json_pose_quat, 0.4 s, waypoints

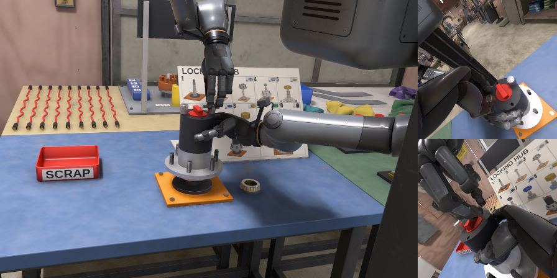R 479 18 164, 41 87 -26, 91 -42 0, 77, tips 17 1 124, 28 94 125, 6 95 124, -17 94 121. L 474 -13 241, 0 -1 -100, 94 -35 1, 25, tips 16 -26 123, 25 -68 125, 6 -67 124, -13 -40 66. Base. Camera -294 539 505, 76 -55 -36, -56 -83 8
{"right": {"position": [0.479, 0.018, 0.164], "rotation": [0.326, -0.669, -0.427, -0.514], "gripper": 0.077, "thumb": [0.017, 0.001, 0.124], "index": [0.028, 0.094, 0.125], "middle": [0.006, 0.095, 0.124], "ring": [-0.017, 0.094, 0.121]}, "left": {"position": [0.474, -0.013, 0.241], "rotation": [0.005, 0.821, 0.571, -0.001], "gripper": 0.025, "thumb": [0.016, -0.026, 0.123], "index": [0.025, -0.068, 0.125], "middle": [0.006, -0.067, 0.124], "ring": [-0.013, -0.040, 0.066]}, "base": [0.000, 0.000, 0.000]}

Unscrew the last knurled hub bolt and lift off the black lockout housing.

{"right": {"position": [0.478, 0.017, 0.164], "rotation": [0.327, -0.670, -0.425, -0.514], "gripper": 0.062, "thumb": [0.021, 0.042, 0.119], "index": [0.030, 0.069, 0.125], "middle": [0.005, 0.081, 0.124], "ring": [-0.021, 0.088, 0.121]}, "left": {"position": [0.473, -0.015, 0.240], "rotation": [0.003, 0.987, 0.159, -0.001], "ring": [-0.013, -0.041, 0.066]}}
